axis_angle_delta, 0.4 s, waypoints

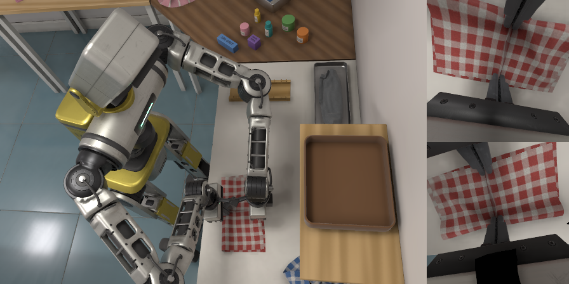R 300 -87 16, 23 8 -97, 34 -94 0, 2. L 400 -50 15, -5 -2 -100, -34 94 0, 2. Base. Camera 592 -376 1222, -30 38 -88, 92 34 -17

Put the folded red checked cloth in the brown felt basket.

right position: 0.0 0.0 -0.1; rotation: -0.06 1.00 -0.05 0.1; gripper: 0.0
left position: 0.0 0.0 -0.2; gripper: 2.2
base: 0.0 0.0 0.0
